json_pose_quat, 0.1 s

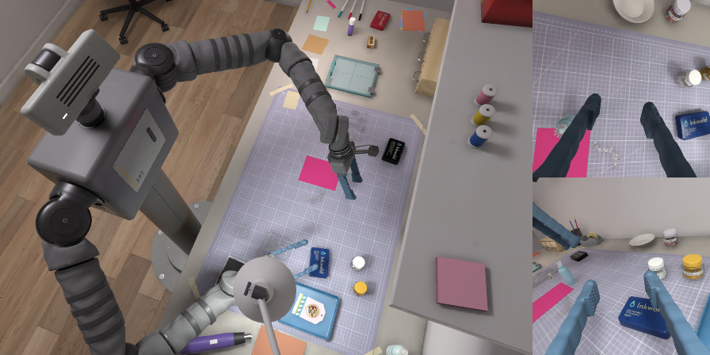R 591 -47 114, 70 69 -20, 67 -72 -16, 62. L 664 206 145, 41 -19 -89, -7 -98 17, 56. Camera 628 -320 1262, -20 38 -90, 94 34 -6
{"right": {"position": [0.591, -0.047, 0.114], "rotation": [0.289, -0.737, -0.234, -0.564], "gripper": 0.062}, "left": {"position": [0.664, 0.206, 0.145], "rotation": [0.092, 0.973, -0.017, 0.211], "gripper": 0.056}}

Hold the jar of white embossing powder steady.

{"right": {"position": [0.622, -0.040, 0.098], "rotation": [0.235, -0.762, -0.191, -0.572]}, "left": {"position": [0.654, 0.178, 0.139], "rotation": [0.055, 0.957, -0.177, 0.223]}}
